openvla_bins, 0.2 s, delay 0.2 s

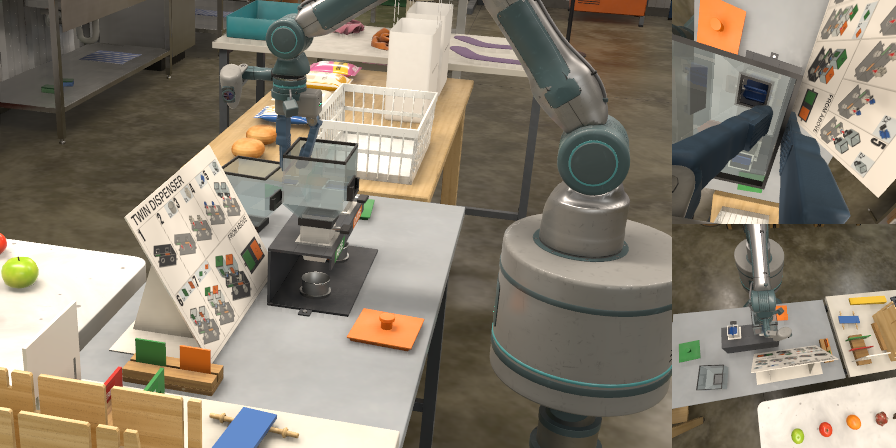R -92 -118 1879, -3 92 38, -98 -11 19, 16. Base. Camera 888, 4 -92 -38

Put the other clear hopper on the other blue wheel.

127 109 121 128 128 128 45 128 128 128
